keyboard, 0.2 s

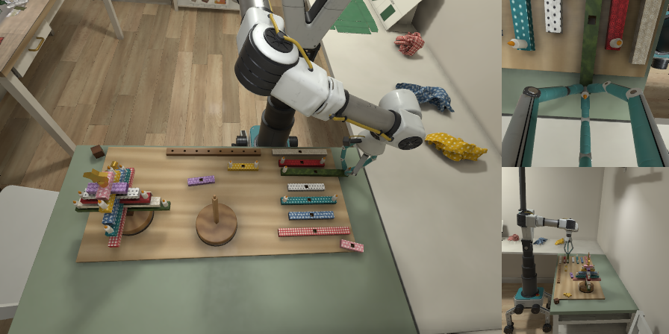R 395 700 426, 0 100 0, 39 0 92, 7, tips 0 -10 198, 8 5 198, -9 5 199. Base. Camera 740, 8 85 51, 100 -9 0

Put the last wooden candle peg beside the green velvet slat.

> x7 thumb 0 -8 3 index 13 4 5 middle -11 7 5
